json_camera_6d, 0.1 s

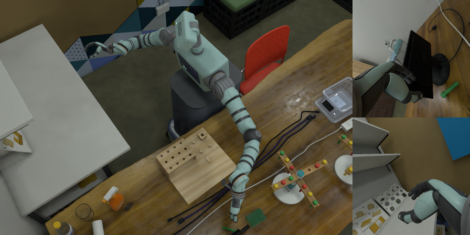R -510 -375 1917, -80 60 -6, -59 -76 28, 42, tips 13 12 104, 18 67 105, 3 67 105. L 282 463 1575, 21 62 76, 26 -78 57, 31, tips 13 -18 105, 18 -61 105, 4 -62 106. Base. Camera 1809, -3 -50 -87
{"right": {"position": [-0.510, -0.375, 1.917], "rotation": [-0.124, -0.256, -0.959, -0.590, -0.758, 0.279], "gripper": 0.042, "thumb": [0.013, 0.012, 0.104], "index": [0.018, 0.067, 0.105], "middle": [0.003, 0.067, 0.105]}, "left": {"position": [0.282, 0.463, 1.575], "rotation": [-0.942, -0.078, 0.326, 0.262, -0.780, 0.569], "gripper": 0.031, "thumb": [0.013, -0.018, 0.105], "index": [0.018, -0.061, 0.105], "middle": [0.004, -0.062, 0.106]}, "base": [0.000, 0.000, 0.000]}

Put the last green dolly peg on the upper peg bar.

{"right": {"position": [-0.510, -0.375, 1.917], "rotation": [-0.123, -0.256, -0.959, -0.590, -0.758, 0.278], "gripper": 0.042, "thumb": [0.013, 0.012, 0.104], "index": [0.017, 0.066, 0.105], "middle": [0.003, 0.067, 0.105]}, "left": {"position": [0.263, 0.496, 1.608], "rotation": [-0.927, -0.114, 0.357, 0.313, -0.759, 0.571], "gripper": 0.031, "thumb": [0.013, -0.017, 0.105], "index": [0.018, -0.061, 0.105], "middle": [0.004, -0.062, 0.105]}, "base": [0.000, 0.000, 0.000]}
